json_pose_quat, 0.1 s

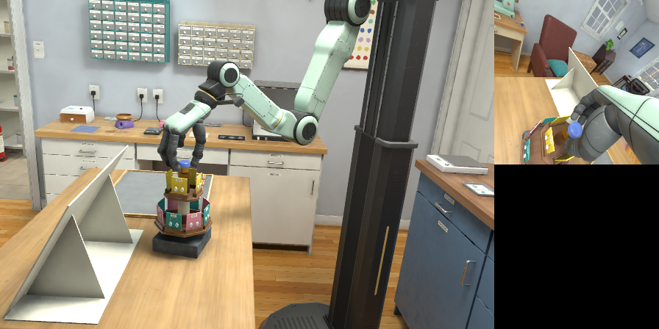R 590 256 248, 0 -1 -100, 90 43 -1, 38, tips 19 27 148, 31 84 150, 8 84 150, -13 48 80. Base. Camera 639 1329 601, -19 -93 -31, -98 18 6
{"arm": {"position": [0.590, 0.256, 0.248], "rotation": [0.002, 0.535, 0.845, -0.005], "gripper": 0.038, "thumb": [0.019, 0.027, 0.148], "index": [0.031, 0.084, 0.150], "middle": [0.008, 0.084, 0.150], "ring": [-0.013, 0.048, 0.080]}, "base": [0.000, 0.000, 0.000]}

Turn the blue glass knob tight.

{"arm": {"position": [0.590, 0.255, 0.249], "rotation": [-0.001, 0.388, 0.922, -0.003], "gripper": 0.037, "middle": [0.008, 0.085, 0.150], "ring": [-0.013, 0.049, 0.079]}}
